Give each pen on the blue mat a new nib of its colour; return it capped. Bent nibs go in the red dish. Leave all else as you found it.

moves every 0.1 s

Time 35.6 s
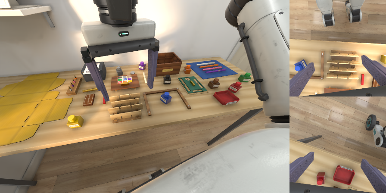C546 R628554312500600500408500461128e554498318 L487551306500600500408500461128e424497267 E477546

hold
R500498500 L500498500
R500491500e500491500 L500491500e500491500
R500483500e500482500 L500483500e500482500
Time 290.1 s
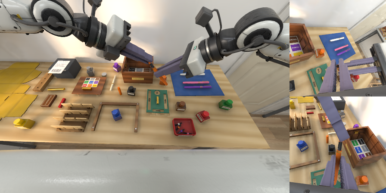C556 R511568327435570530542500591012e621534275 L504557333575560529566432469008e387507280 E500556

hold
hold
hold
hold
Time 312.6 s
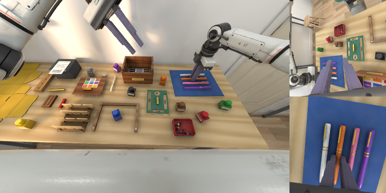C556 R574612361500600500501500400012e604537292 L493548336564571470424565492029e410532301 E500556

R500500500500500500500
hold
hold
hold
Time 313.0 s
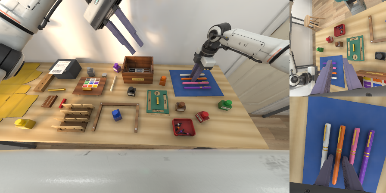C556 R574612361500600500501500400025e604537292 L493548336564571470424565492029e410532301 E500556

R500498500
R500491500
R500482500
R500472499
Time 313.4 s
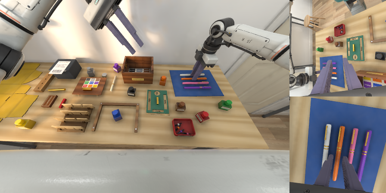C556 R574606360500600500501500400025e604535291 L493548336564571470424565492029e410532301 E500556

R503466497e504482497 Le500500501
R513464490
R523464482
R528466478
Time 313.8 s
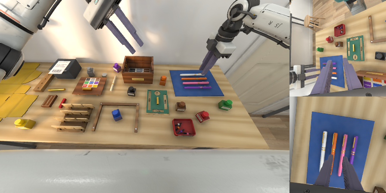C556 R581590355500600501501501400025e610528287 L493547336564571470424565492029e410532301 E500556

R529467477
R529469476
R528471477
R523476482
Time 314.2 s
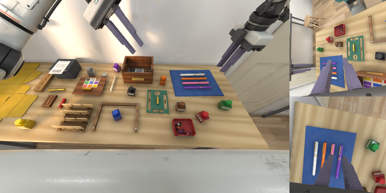C556 R592578346500600501501501400025e619524277 L493547336564571470424565492029e410532301 E500556

R516483488
R508492494
hold
hold
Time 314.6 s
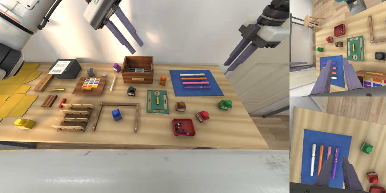C556 R597574343500600500502500400025e622523273 L493547336564571470424565492029e410532301 E500556

hold
hold
hold
hold
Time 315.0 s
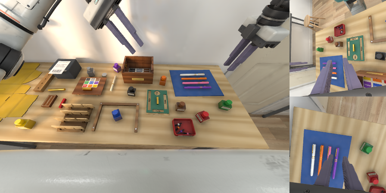C556 R597574343500600500501500400025e621523274 L493547336564571470424565492029e410532301 E500556

hold
hold
hold
hold
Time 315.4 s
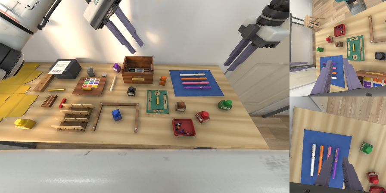C556 R597574343500600500501500400025e621523274 L493547336564571470424565492029e410532301 E500556

done
